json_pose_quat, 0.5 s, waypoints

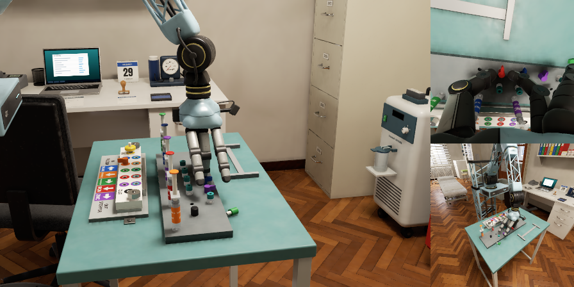R 634 -243 42, 0 -5 -100, -3 -100 5, 23, tips 0 -24 176, 30 125 157, 0 22 178, -30 125 157. Camera 395 -1228 466, 25 91 -34, 96 -27 -1
{"arm": {"position": [0.634, -0.243, 0.042], "rotation": [0.026, 1.000, -0.013, 0.002], "gripper": 0.023, "thumb": [0.000, -0.024, 0.176], "index": [0.030, 0.125, 0.157], "middle": [0.000, 0.022, 0.178], "ring": [-0.030, 0.125, 0.157]}}

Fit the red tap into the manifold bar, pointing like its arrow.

{"arm": {"position": [0.634, -0.243, 0.041], "rotation": [0.027, 1.000, -0.013, 0.002], "gripper": 0.000, "thumb": [0.000, -0.016, 0.176], "middle": [0.000, 0.012, 0.178]}}
